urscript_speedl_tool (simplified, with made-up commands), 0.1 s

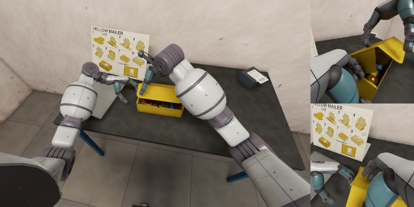R -52 536 501, -47 87 -17, 17 28 94, 99, tips 21 -2 153, 30 118 155, 6 117 155. L -138 645 511, 48 70 -53, -77 4 -64, 62, tips 22 -17 153, 30 -99 154, 6 -100 154. Base. Head 11 54. Camera 1518, 0 81 58, 100 0 0

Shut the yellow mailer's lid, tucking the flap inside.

right: speedl(in_tool([-0.003, 0.002, 0.032, -0.38, 0.07, -0.20]), a=5)
right: rq_move(61)
right: set_thumb([0.000, 0.040, 0.000])
right: set_index([0.000, -0.030, 0.000])
right: set_middle([0.007, -0.031, -0.006])
left: speedl(in_tool([0.000, 0.000, 0.000, 0.00, 0.00, 0.00]), a=5)
left: rq_move(119)
left: set_thumb([0.000, 0.000, 0.000])
left: set_index([0.000, 0.000, 0.000])
left: set_middle([0.000, 0.000, 0.000])
set_base([0.000, 0.000, 0.00])
set_head([0.00, 0.00])
